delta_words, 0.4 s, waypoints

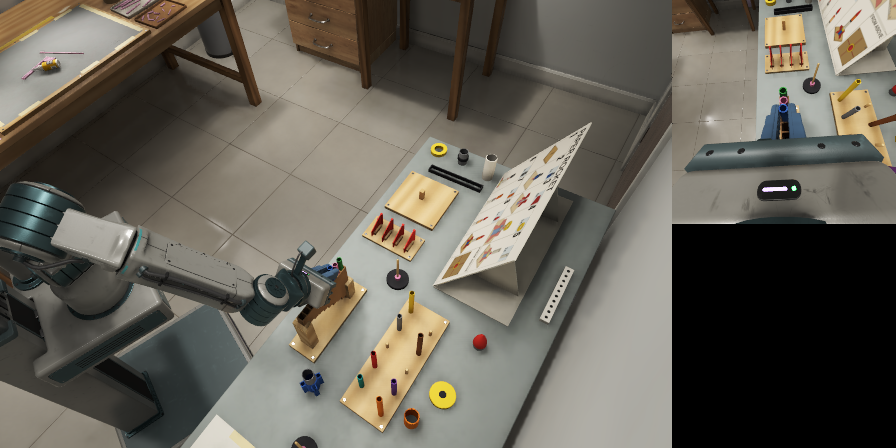R -106 848 474, 43 68 60, 81 0 -58, 11. Base. Camera 1785, -9 81 57, 99 11 0

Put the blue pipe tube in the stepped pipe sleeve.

R down 8 tipaway 0 close 4 B500500500
